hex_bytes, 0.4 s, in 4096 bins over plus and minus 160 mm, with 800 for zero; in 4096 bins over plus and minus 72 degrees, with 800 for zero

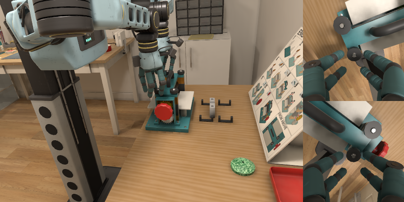R -29 315 686, -1 100 0, 36 0 -93, 36, tips 18 -26 131, 19 25 131, -19 22 130, -19 -22 130. L 17 315 868, 0 100 0, -58 0 -82, 35, tips 19 26 131, 19 -25 131, -19 -22 130, -19 22 130. Base. Camera 1257, -5 46 89, 99 10 0

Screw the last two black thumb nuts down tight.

800800800800800800D967FF8598008007A37FF8007D680B80082D80C800800800800800800C7B8017CC80080083D80380083E80D8007BE801800800800
